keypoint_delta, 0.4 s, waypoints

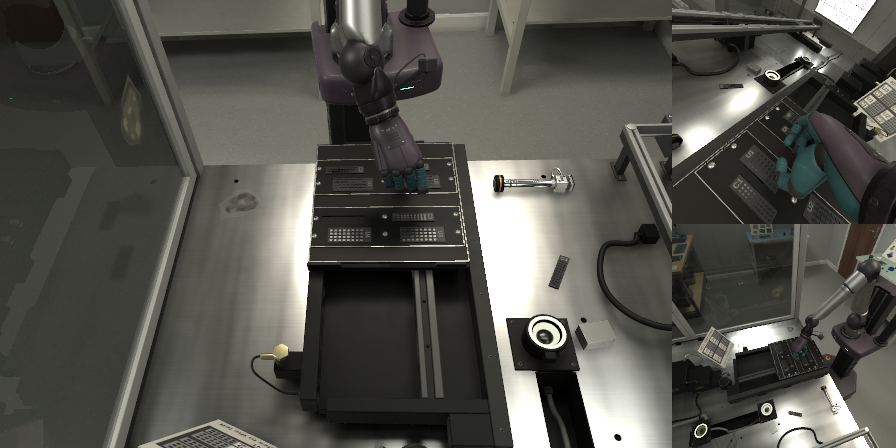R 102 738 689, 23 97 7, 25 1 -97, 10, tips 17 29 106, 18 65 108, 7 43 74, -10 40 66, -21 39 59. Base. Camera 1706, -4 78 63, 100 6 0

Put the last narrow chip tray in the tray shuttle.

R676503409461502513493502521t500500500i500500500m500500500r500500500l500500501 B500500500
